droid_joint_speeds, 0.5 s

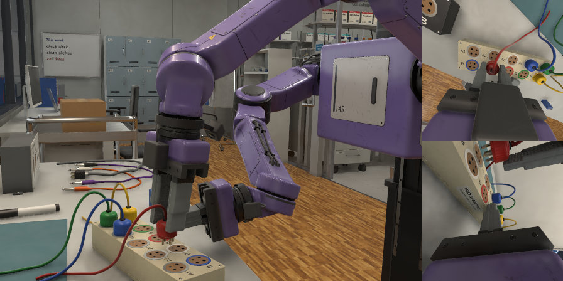R joints 75 -16 66 61 -25 94 -6, 606 151 861, 98 -2 -18, 18 -1 98, 0. L joints 130 0 -1 75 18 -56 36, 621 247 902, 12 -2 -99, 40 -92 6, 29. Torso joints 700. Camera 751 847 1111, -31 -94 -15, -95 31 1

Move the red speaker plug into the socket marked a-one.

[0.00, 0.00, 0.00, 0.00, 0.00, 0.00, 0.00, 1.00, 0.05, 0.26, 0.10, 0.09, -0.26, 0.15, -0.75, 1.00, 0.000]
